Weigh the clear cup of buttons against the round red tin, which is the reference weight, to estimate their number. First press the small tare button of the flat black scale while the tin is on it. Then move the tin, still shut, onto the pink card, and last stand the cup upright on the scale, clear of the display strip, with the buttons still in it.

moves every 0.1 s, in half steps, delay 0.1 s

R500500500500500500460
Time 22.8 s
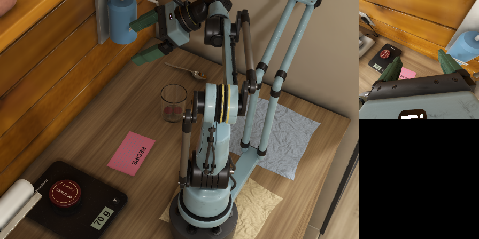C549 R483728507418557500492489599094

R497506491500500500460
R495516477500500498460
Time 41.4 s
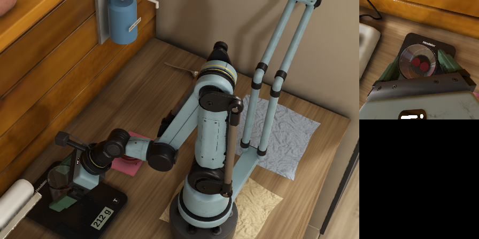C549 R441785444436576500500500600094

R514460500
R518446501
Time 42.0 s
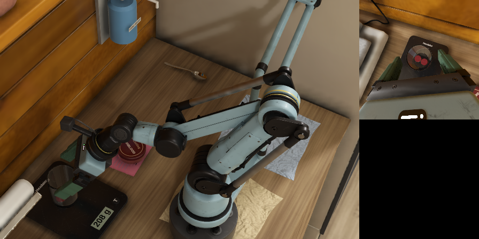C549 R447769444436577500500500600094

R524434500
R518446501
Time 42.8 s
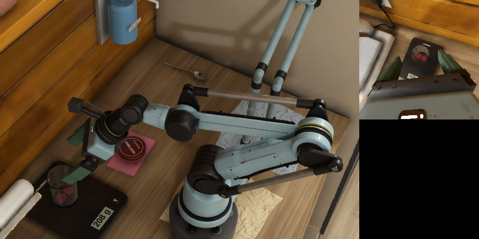C549 R451758444436576500500500600094

hold
hold
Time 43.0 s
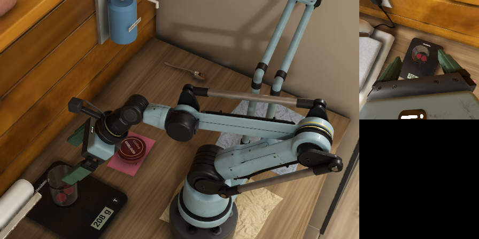C549 R451758444436576500500500600094

hold
hold
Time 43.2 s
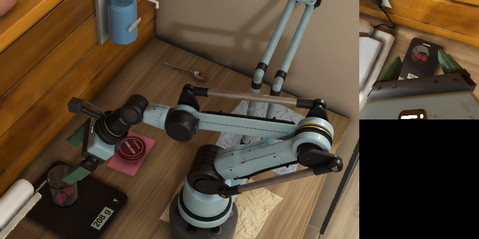C549 R451758444436576500500500600094

hold
hold
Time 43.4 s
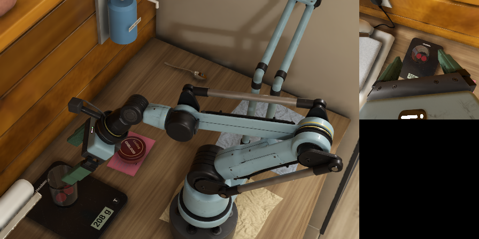C549 R451758444436576500500500600094

done
